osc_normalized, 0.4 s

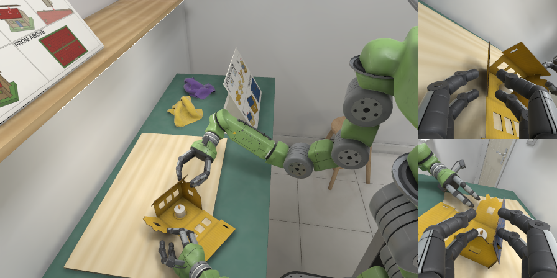R 579 -76 144, 31 89 -34, 92 -20 33, 32, tips 18 -24 147, 18 24 147, -18 24 147, -18 -24 147. L 587 97 59, 75 -63 -22, -38 -67 64, 26, tips 19 21 147, 18 -21 147, -18 -21 147, -18 21 147. Base. Camera 330 525 816, 21 -76 -62, -97 -22 -5

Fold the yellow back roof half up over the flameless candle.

[0.000, -0.002, -0.004, 0.000, 0.000, 0.000, 0.49, 0.000, 0.000, 0.000, 0.000, 0.000, 0.000, 0.000, 0.000, 0.000, 0.000, -0.008, -0.001, 0.136, -0.118, -0.047, 0.013, 0.000, 0.000, 0.59, 0.000, 0.000, 0.000, 0.000, 0.000, 0.000, 0.000, 0.000, 0.000, 0.000, 0.000, 0.000, 0.000, 0.000, 0.000]
